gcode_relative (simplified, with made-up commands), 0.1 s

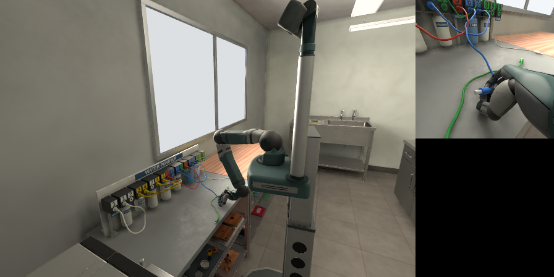R 389 -113 -3, 55 27 -79, 44 -90 0, 0, tips 17 36 106, 19 59 107, 6 44 73. Base. Camera -6 1002 768, 37 -90 -25, -93 -37 -4

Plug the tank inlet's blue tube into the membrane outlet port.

G91 G1 X3.7 Y2.8 Z2.7 A-0.2 B0.9 C1.4 S0.0
